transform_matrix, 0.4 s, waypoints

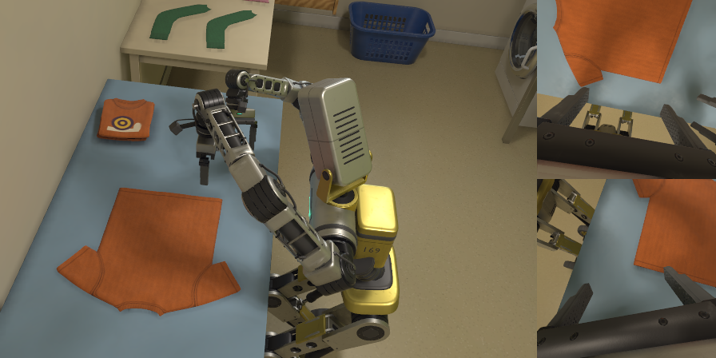R 348 -260 170, -5 54 -84, 88 42 22, 110. L 403 -25 302, 0 0 -100, 0 -100 0, 110. Base. Camera 272 1096 1368, -2 -72 -70, -99 -6 10
right matrix: -0.473 0.879 -0.055 0.348 0.726 0.424 0.542 -0.260 0.499 0.217 -0.839 0.170; gripper: 0.110
left matrix: 1.000 0.000 0.000 0.403 0.000 -1.000 0.000 -0.025 0.000 0.000 -1.000 0.302; gripper: 0.110
base: 0.000 0.000 0.000

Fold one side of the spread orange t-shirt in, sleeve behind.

right matrix: -0.184 0.980 -0.076 0.379 0.952 0.197 0.235 -0.181 0.245 -0.029 -0.969 0.141
left matrix: 1.000 0.001 -0.001 0.403 0.001 -1.000 -0.001 -0.025 -0.001 0.001 -1.000 0.302
